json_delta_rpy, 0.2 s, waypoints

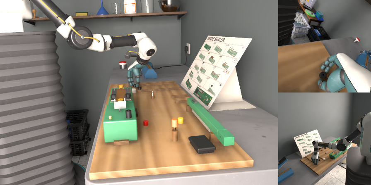R 500 -192 33, 0 0 -100, -5 100 0, 29, tips 15 25 124, 24 69 125, 6 69 125, -10 40 66, -21 39 59. Base. Camera -101 -1208 315, 51 82 -27, 84 -53 -5

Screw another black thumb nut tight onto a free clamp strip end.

{"arm": {"position": {"x": 0.5, "y": 0.1, "z": 0.3}, "rotation": {"roll": 0.0, "pitch": -0.1, "yaw": 0.0}, "grip": 0.29, "thumb": {"thumb_x": 0.1, "thumb_y": 2.0, "thumb_z": 0.0}, "index": {"index_x": 0.0, "index_y": -2.5, "index_z": 0.0}, "middle": {"middle_x": 0.0, "middle_y": -2.5, "middle_z": 0.0}, "ring": {"ring_x": 0.0, "ring_y": -0.2, "ring_z": 0.2}, "little": {"little_x": 0.3, "little_y": 0.0, "little_z": 0.1}}}
